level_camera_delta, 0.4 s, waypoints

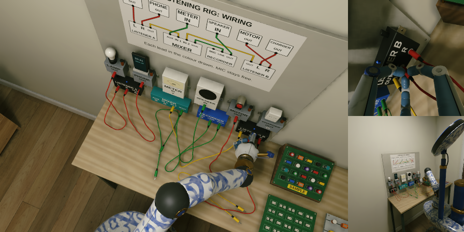R 335 1170 371, 32 60 73, -26 80 -54, 8, tips 0 -11 133, 11 5 133, -12 6 134. Base. Camera 1282, 1 93 38, 100 -1 0

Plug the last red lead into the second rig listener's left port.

R500498504500500500492t500500500i487497492m515496490 B500500500
